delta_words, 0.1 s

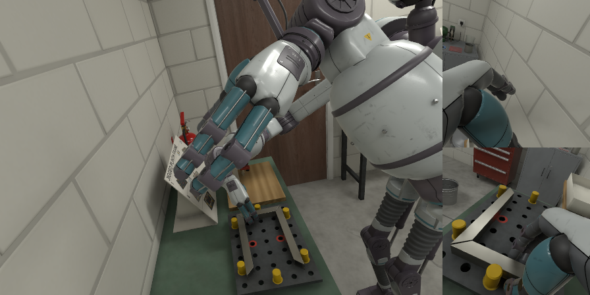R -18 688 781, 27 96 2, 13 -2 -99, 32, tips 21 32 153, 34 84 154, 10 84 155. L -52 134 295, -81 59 -1, 3 5 100, 119, tips 21 14 152, 30 -130 154, 6 -130 154. Base. Camera 1596, -9 44 89, 98 19 0

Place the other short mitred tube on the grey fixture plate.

R left 1 up 10 away 1 close 1t500500500i500500500m499500500 L right 0t500500500i500500500m500500500 B500500500
